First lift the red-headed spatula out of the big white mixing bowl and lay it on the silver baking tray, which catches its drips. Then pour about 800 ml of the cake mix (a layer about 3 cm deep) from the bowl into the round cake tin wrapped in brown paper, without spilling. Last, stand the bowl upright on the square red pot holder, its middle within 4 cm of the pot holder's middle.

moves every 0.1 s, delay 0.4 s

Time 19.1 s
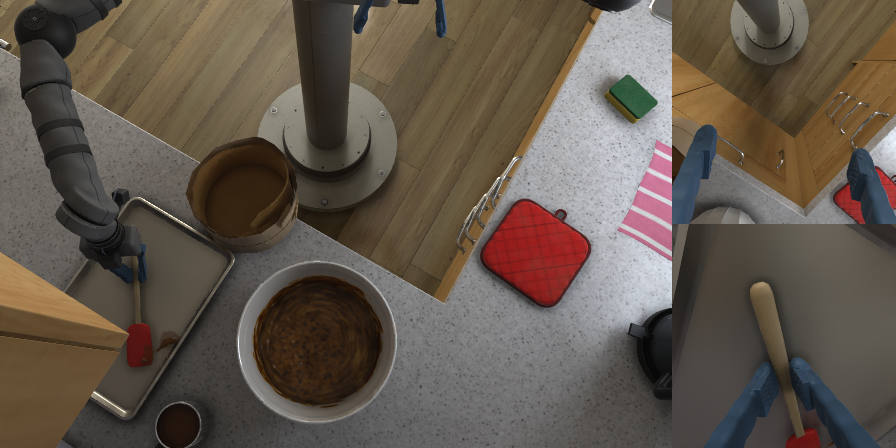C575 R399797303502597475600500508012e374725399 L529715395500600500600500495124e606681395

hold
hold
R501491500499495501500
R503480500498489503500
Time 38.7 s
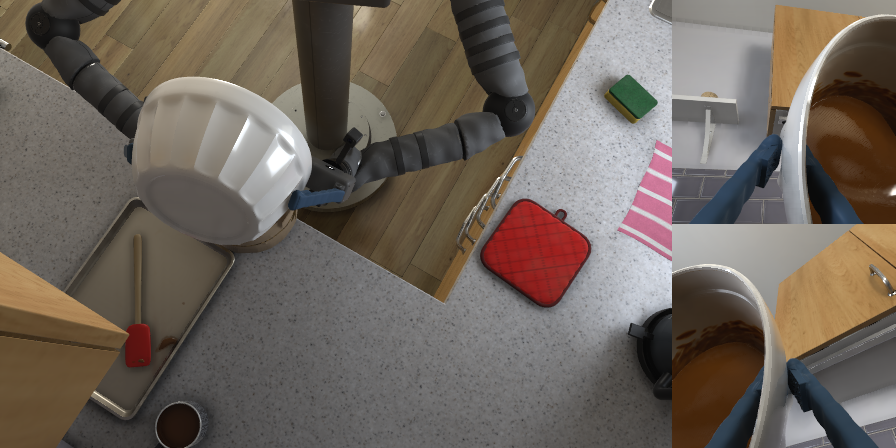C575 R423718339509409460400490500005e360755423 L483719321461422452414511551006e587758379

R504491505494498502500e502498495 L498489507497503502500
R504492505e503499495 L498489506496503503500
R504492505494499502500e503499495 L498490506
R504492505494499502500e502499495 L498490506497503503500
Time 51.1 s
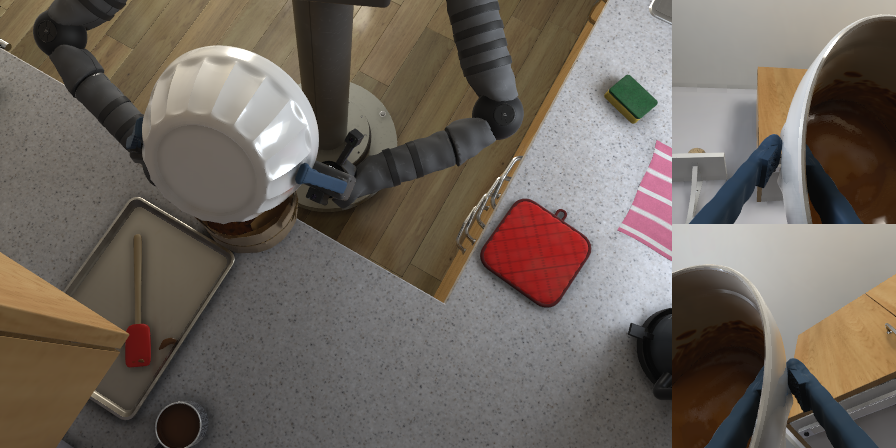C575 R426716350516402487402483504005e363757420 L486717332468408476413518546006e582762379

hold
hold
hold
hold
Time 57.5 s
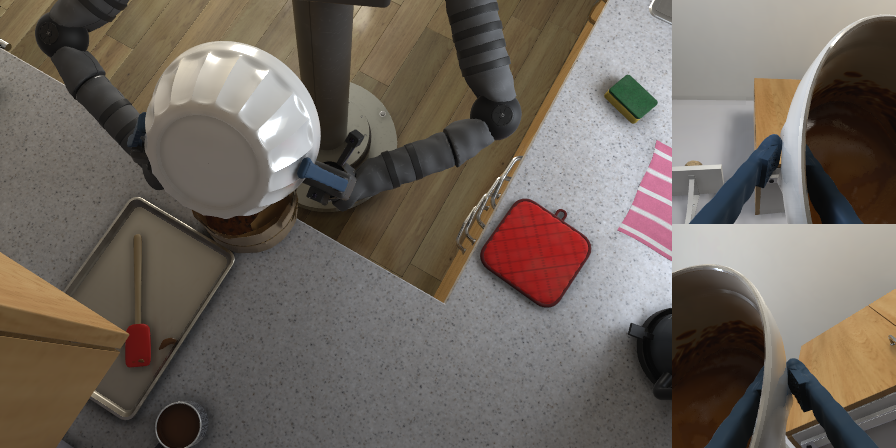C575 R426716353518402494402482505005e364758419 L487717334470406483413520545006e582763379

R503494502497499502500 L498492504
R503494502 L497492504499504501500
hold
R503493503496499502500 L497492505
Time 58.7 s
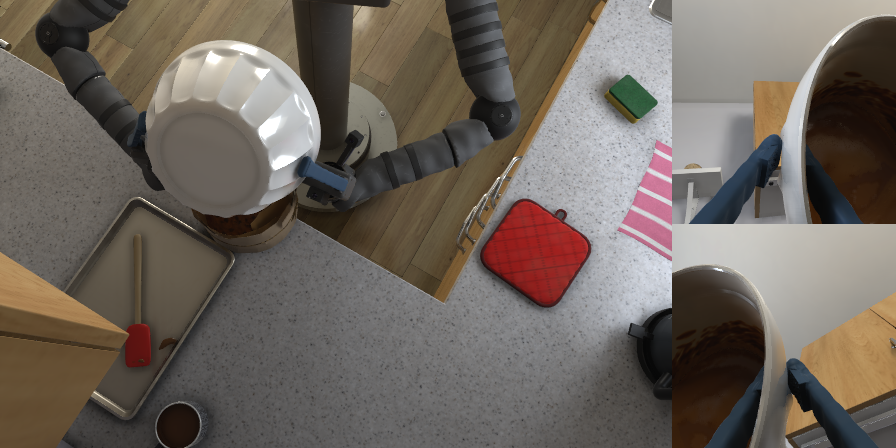C575 R426716353518402495402482505005e364758419 L487717335470406484413520544006e581763379

hold
L497492504499503501500
hold
hold
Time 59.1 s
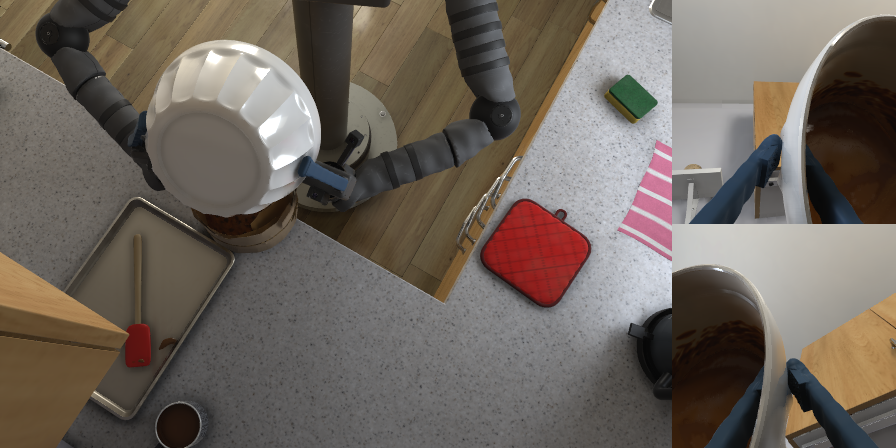C575 R427716353518402495402481505005e364758419 L487717335470406484413520544006e581763379

hold
R503493502
hold
hold
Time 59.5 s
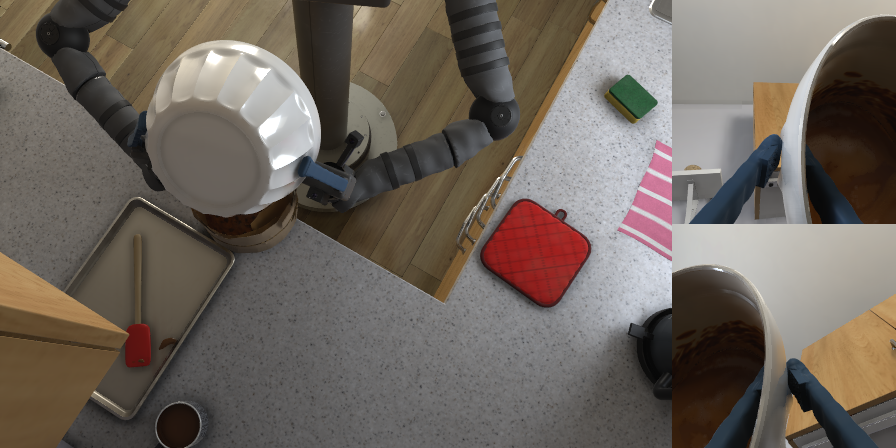C575 R427716353518402495402481506005e364758419 L487717335470406484413520544006e581763379

hold
L498491505
hold
hold
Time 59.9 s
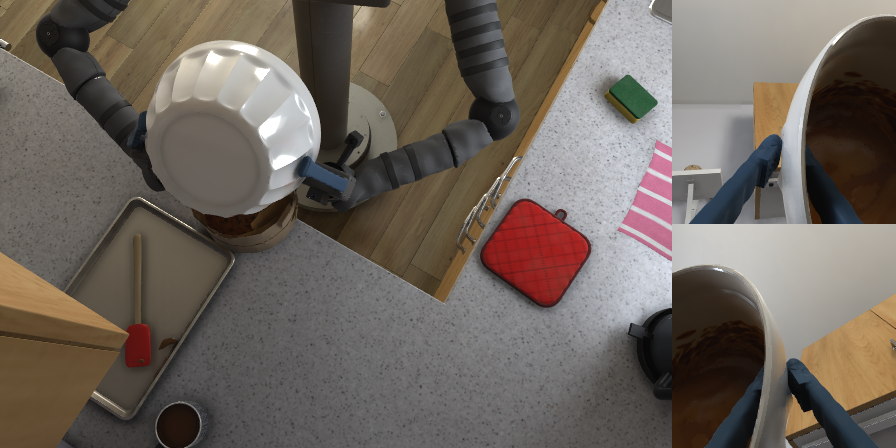C575 R427717353518402495402481505005e364758419 L487717335471406484413520544006e581763379

hold
R503493503
hold
R503494503496499502500
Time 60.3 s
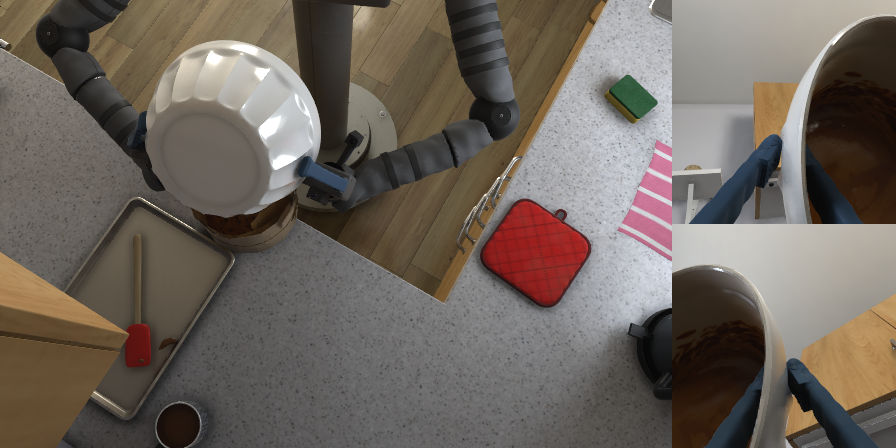C575 R427716353518402495402481505005e364758419 L487717335470406484413520544006e581763379

L498492505498504501500
L498492505
hold
hold
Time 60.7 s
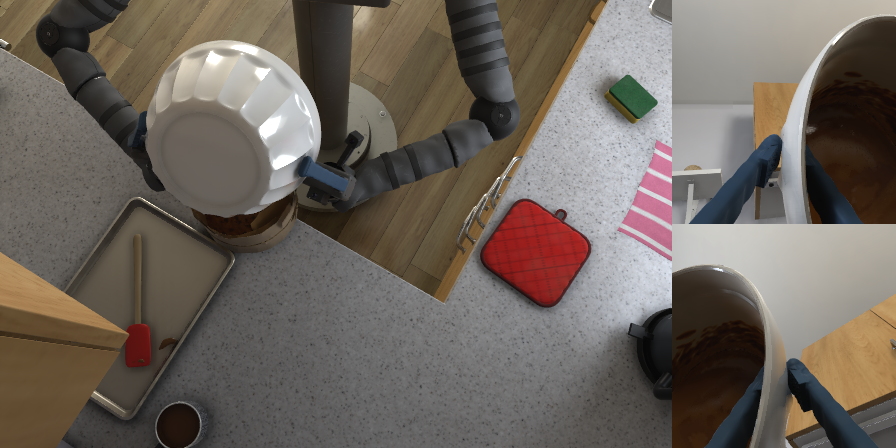C575 R427716353518402495402481506005e364758419 L487717335470406484413520544006e581763379

R503493503
hold
R503494502496498502500 L497492505
R503494502 L497492505499503501500
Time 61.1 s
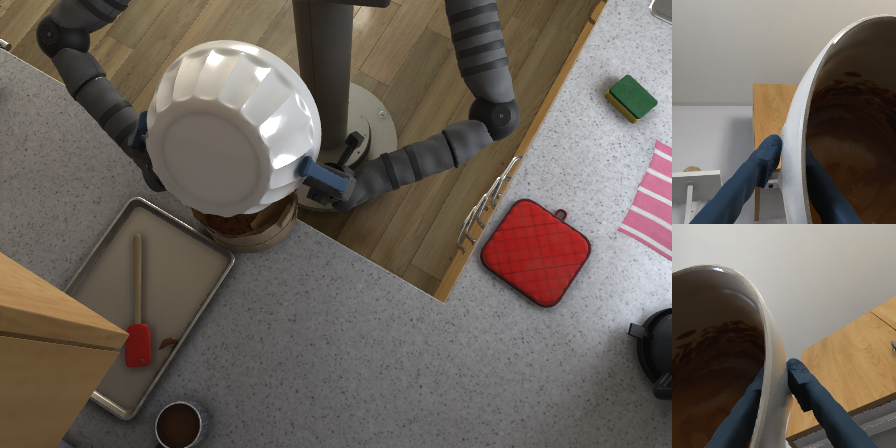C575 R427717353519402496402481506005e364758419 L487717335471406485413520544006e581763379

hold
R503493503
hold
L497492504499504501500
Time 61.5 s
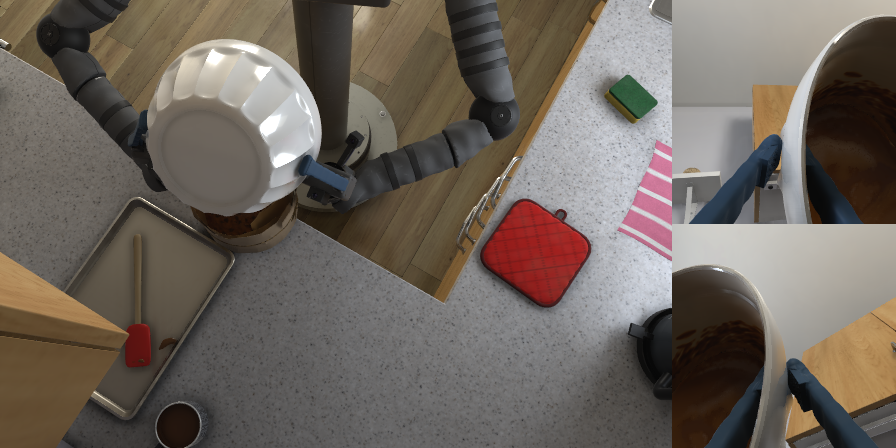C575 R427716354519402497402481506005e364758419 L487717335471405486413520544006e581763379

R503494503
R503494503496499502500
L498492505
L498492504499503501500
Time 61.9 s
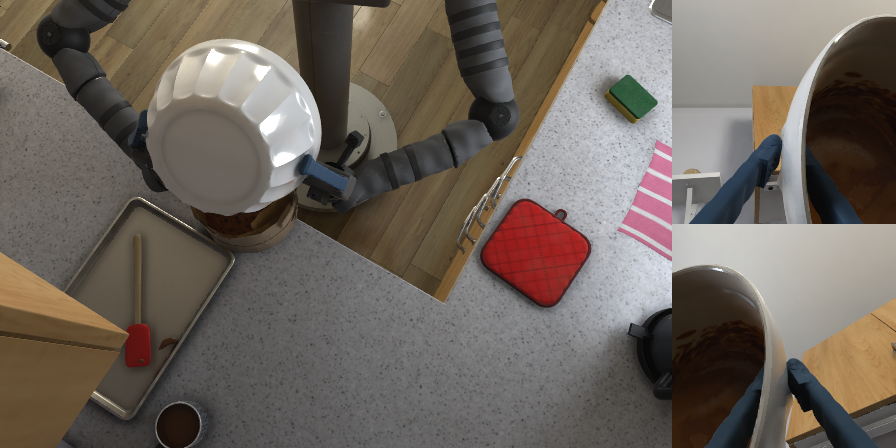C575 R427716354519402497402481506005e364758419 L487717336471405486412520544006e581763379

L498492505
hold
R503494502 L498492504499503501500
hold
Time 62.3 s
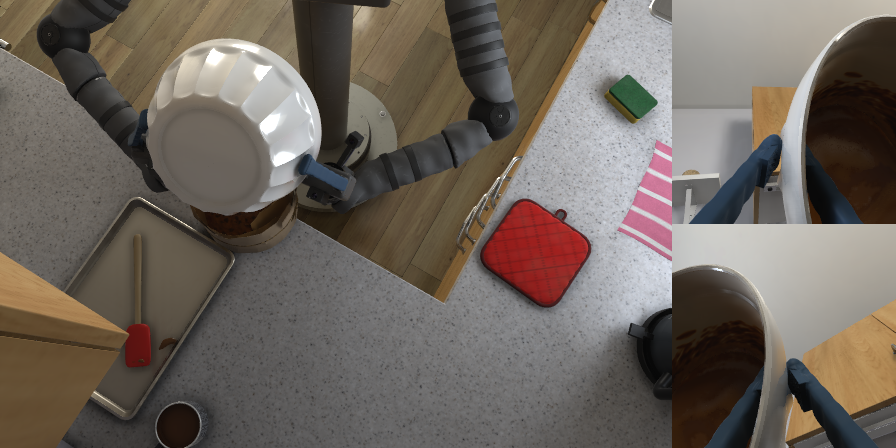C575 R427717354519402498402481506005e364758419 L487717336471405487413520544006e581763379

R503494502496499502500
R503494502
L497492504499503500500
hold
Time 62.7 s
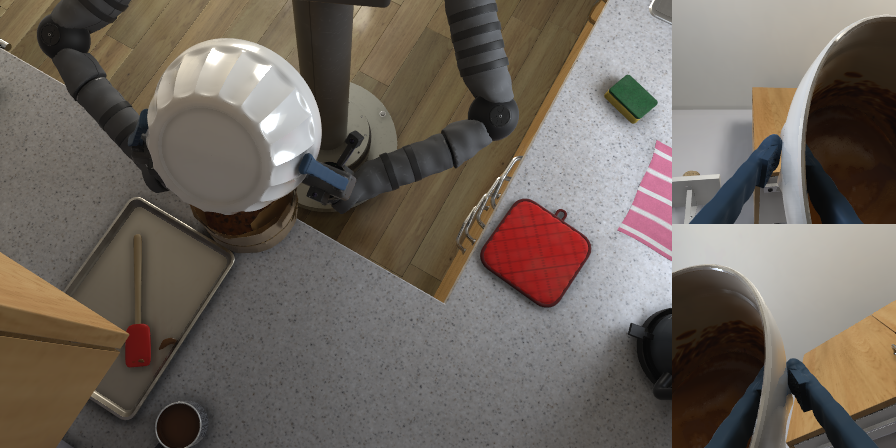C575 R427717354519402498402481506005e364758419 L487717336471405487412520544006e581763379

R503493504 L498492506498503501500
Re501495496
hold
hold
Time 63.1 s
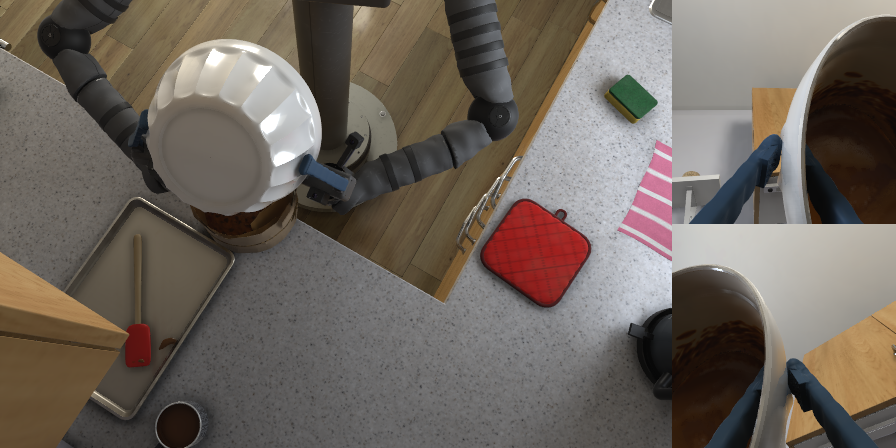C575 R427717354519402499402481506005e365758419 L487717336471405487412521544006e580763379

R503493503497499502500
hold
R503494502496499502500 L497492505
R503494502
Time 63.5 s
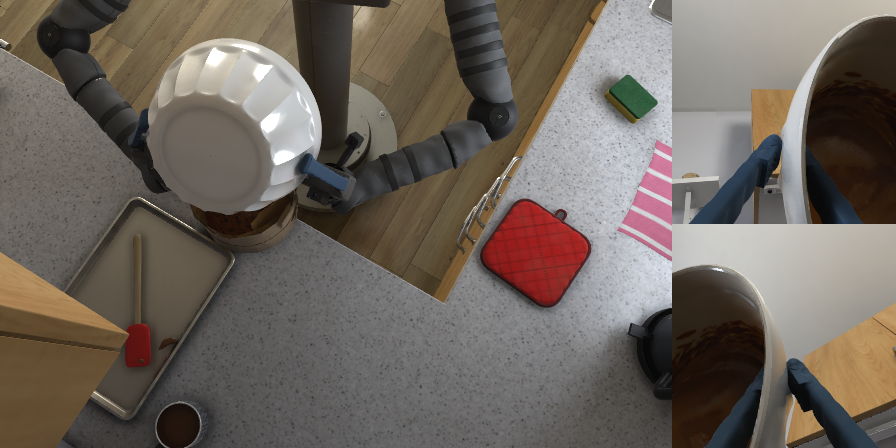C575 R427717355519402499402481506005e365758418 L487717336471405488412521543006e580764379

R503494502 Le498496497
L498492504499504501500
hold
R503494502 L498492504
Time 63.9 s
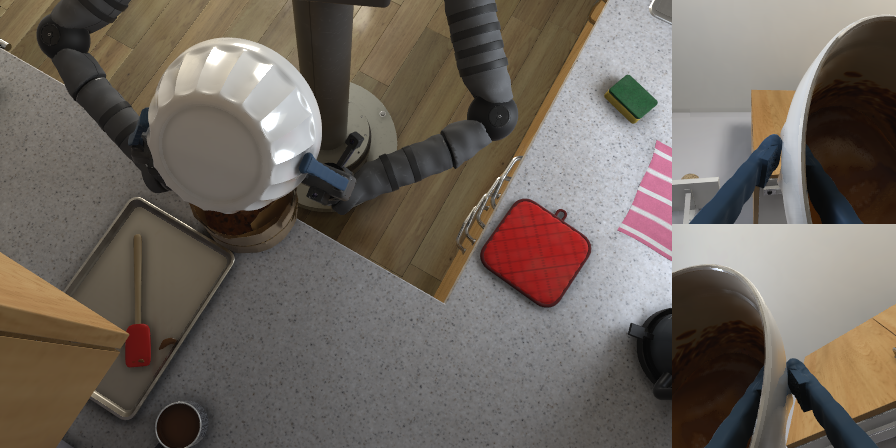C575 R427717355520402500402481506005e365758418 L487717337472405488412521543006e580764379

hold
L497492505
R503494503 L497493505499503500500
R503494503496499502500
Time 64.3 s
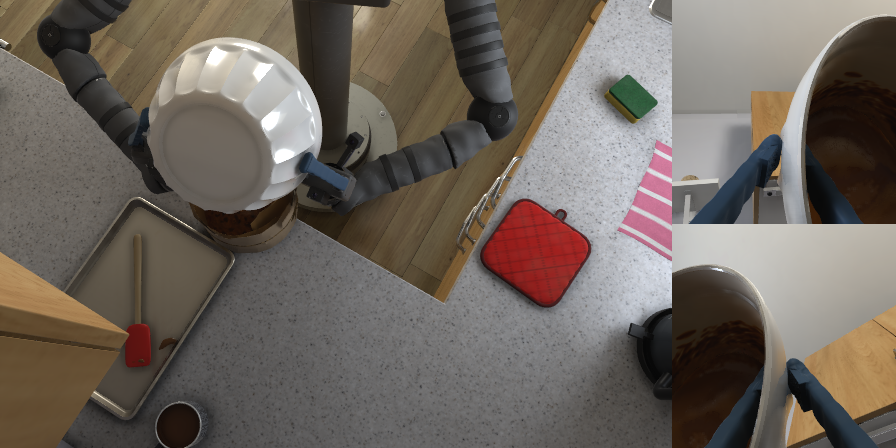C575 R427717355520402500402480506005e365758418 L487717337472405489412521543006e580763379

L498493505498503501500
hold
hold
hold
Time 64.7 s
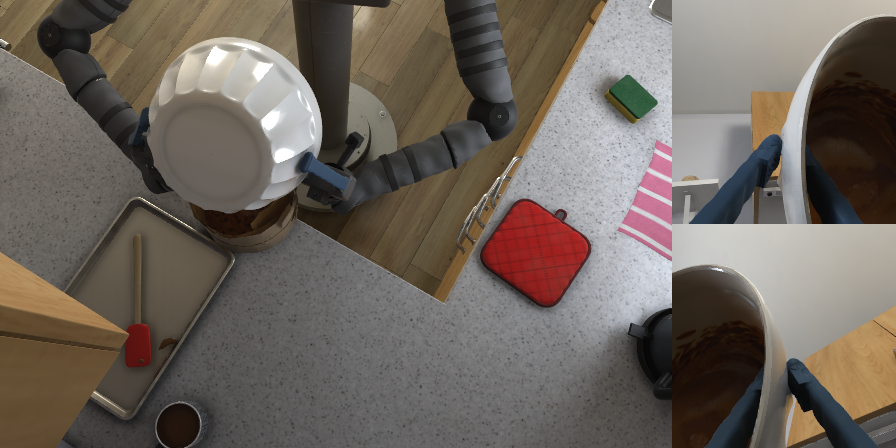C575 R427717355520402501402480506005e365758418 L487717337472405489412521543006e580763379

R503494502497499502500
L497492504
hold
L497492505
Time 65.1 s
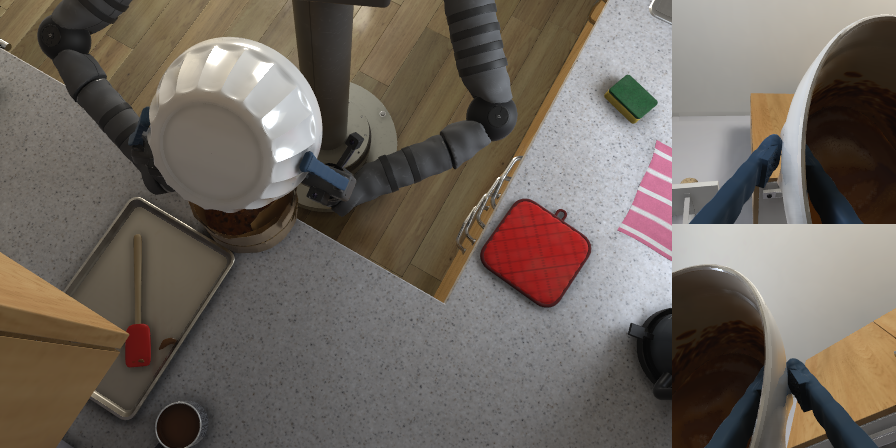C575 R427717356520402502402480507005e365758418 L487717337472404490412521543006e580764379

R503494502
R503494503
R503494502496499502500 L498493504499504500500
R503494502 L498493504
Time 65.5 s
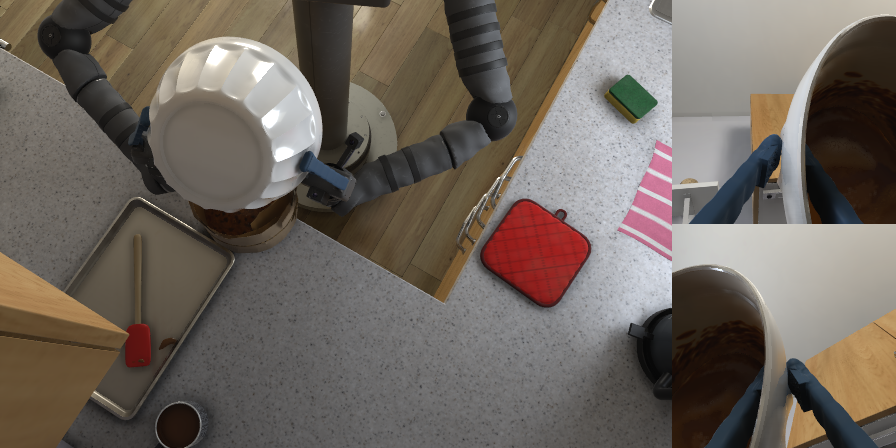C575 R427717356520402502402480507005e365758418 L487717337472404490412521543006e580764379

L498493505498503501500
hold
R503494503
R503494502497499502500
